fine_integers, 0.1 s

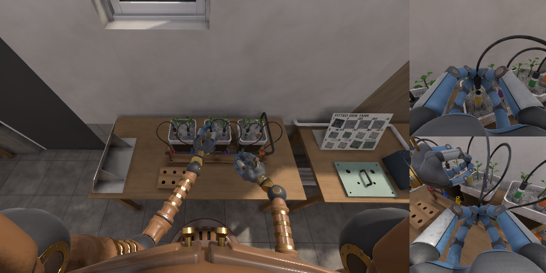R 527 -190 239, 81 47 -34, 15 -73 -67, 5, tips 0 -9 177, 11 4 178, 2 16 175, -13 -4 174. L 702 -37 285, 95 -32 3, -25 -67 70, 17, tips 0 13 178, 15 -3 178, 1 -24 178, -23 2 177. Base. Head 0 57. Camera 102 -1 1116, 54 0 -84, 0 -100 0
52681,-19045,23861,-20974,2770,-11812,506,0,-905,17717,1055,372,17768,205,1561,17483,-1344,-414,17431,70165,-3741,28515,17375,4014,15566,1696,0,1277,17807,1474,-252,17790,149,-2379,17795,-2261,174,17692,0,0,0,2,9992

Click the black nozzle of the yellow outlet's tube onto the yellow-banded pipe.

52726,-19035,23843,-20978,2767,-11802,0,0,1619,15878,-2588,32,14670,45,-1596,15201,1570,-38,15158,70237,-3783,28307,17395,4013,15552,167,0,477,17407,225,48,17140,0,-1179,17244,-1308,-25,17239,5,-8,-1,-3,9992
